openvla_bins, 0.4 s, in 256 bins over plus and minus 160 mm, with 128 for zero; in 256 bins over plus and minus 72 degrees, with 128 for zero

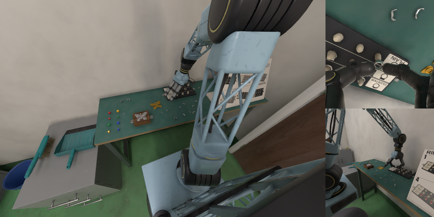R 119 -134 851, -12 62 78, -71 50 -50, 13, tips 0 -20 158, 30 113 166, 0 15 160, -30 111 167. Camera 624, 0 -64 -77

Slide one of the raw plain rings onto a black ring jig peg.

127 138 142 128 128 128 16 128 128 128 128 131 126 128 128 128 128 132 126
